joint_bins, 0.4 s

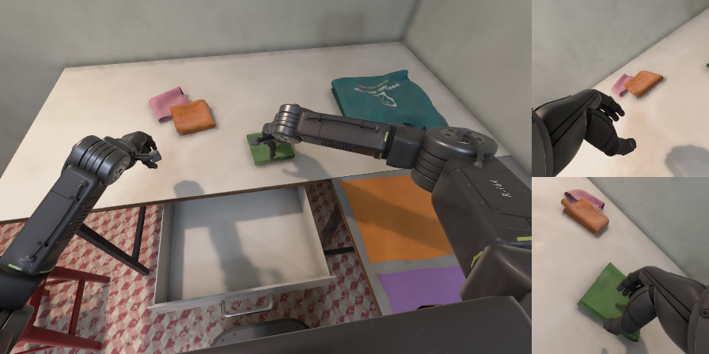R joints 67 31 -86 86 39 -58 64, 609 -94 853, -1 5 -100, 100 8 0, 48, tips 13 9 104, 18 70 105, 3 70 105, -10 70 102, -23 72 92. L joints 26 39 -30 111 19 -70 48, 573 215 913, 22 -11 -97, -97 -14 -21, 39, tips 13 -13 104, 18 -65 105, 3 -65 105, -10 -66 102, -23 -68 92. Torso joints 732. Base. Head -9 54. Camera 126 -11 1392, 57 -9 -81, -15 -99 0

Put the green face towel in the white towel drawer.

122 124 127 120 122 133 131 153 128 128 128 128 128 128 128 128 128 128 128 128 128 128 128 128 128 128 128 128 128 128 125 128 128 128 128 128 128 128 128 128 128 128 128 128 128 128 128 128 128 128 128 128
